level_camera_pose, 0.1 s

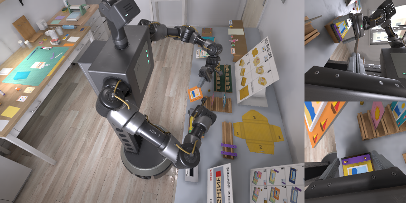R 187 960 621, 11 83 55, 98 1 -22, 98. L 210 854 761, -55 27 -79, -42 -91 -2, 2. Base. Camera 1018, -9 79 61, 99 12 0
R547740405511583555598501478098 L553713440445527421458409498002 B500500500

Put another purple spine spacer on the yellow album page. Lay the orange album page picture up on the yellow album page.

R547738405 L552713440445527421458409498000
